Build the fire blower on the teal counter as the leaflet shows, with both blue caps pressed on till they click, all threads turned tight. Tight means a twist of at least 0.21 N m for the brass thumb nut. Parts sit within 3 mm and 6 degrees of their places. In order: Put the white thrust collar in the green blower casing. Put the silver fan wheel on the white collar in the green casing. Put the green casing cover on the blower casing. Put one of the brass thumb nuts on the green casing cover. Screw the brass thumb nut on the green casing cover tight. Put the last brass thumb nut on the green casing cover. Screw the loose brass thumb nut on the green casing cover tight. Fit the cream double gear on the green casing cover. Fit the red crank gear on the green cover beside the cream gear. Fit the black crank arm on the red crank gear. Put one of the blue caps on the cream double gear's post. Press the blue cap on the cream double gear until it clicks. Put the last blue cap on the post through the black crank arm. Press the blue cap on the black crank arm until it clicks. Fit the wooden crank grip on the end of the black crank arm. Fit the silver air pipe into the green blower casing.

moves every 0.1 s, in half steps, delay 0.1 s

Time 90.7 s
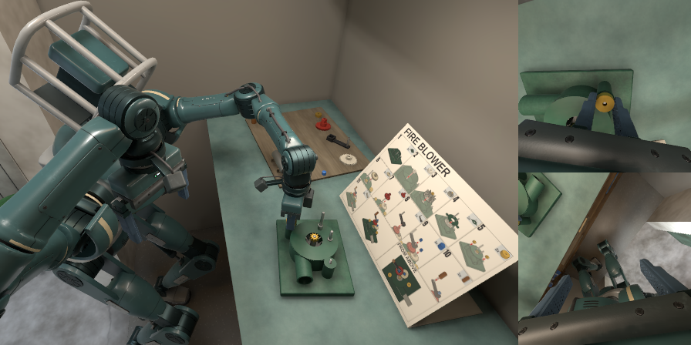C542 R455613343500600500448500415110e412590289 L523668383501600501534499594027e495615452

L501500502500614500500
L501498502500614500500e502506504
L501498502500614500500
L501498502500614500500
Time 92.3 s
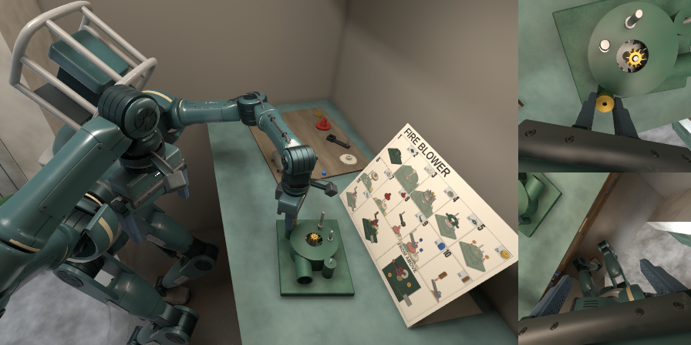C542 R455613343500600500448500415110e412590289 L522669383500600500450500413027e497622453

L503498501500568500500
hold
hold
hold
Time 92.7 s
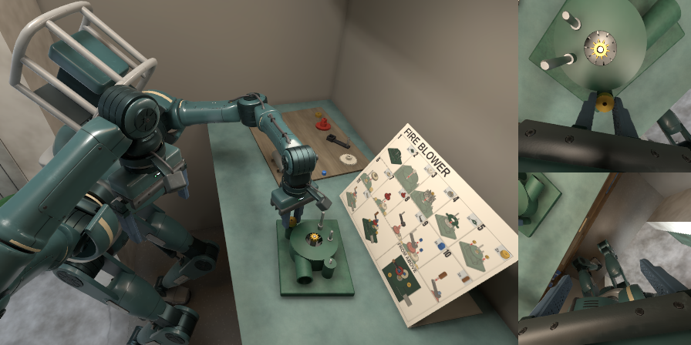C542 R455613343500600500448500415110e412590289 L522669383500600500414500449027e496623452

L502498499500452500510
L502498499499402498509
L502498499500382500500e498488501
L500500500500380500500
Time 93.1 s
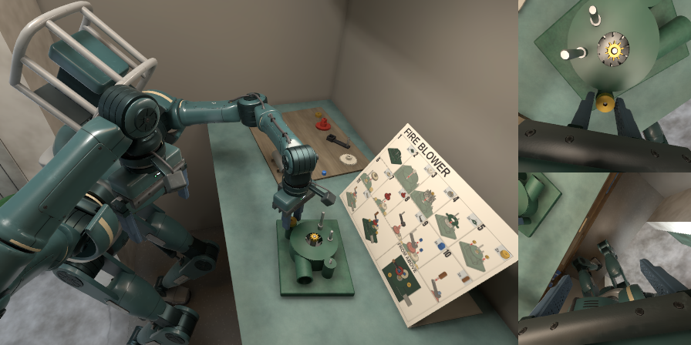C542 R455613343500600500448500415110e412590289 L523668383500600500435500424037e497623452

L500500500500382500500
L500502500500382500500
L500500500500380500500e498490501
L500500500500380500500
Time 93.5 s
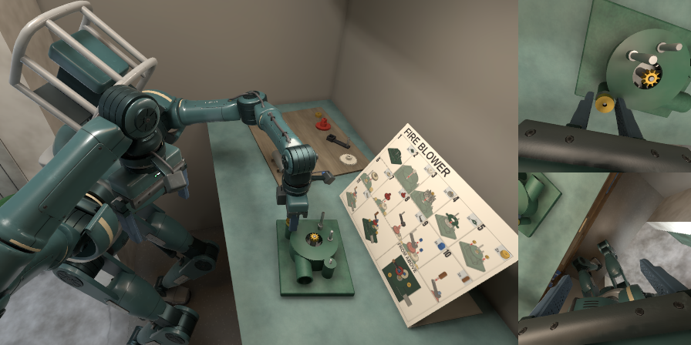C542 R455613343500600500448500415110e412590289 L523668383500600500516500401036e496621453

L500500500500380500500
L500500500500380500500e497490499
L500500500500380500500
L500498500500382500500
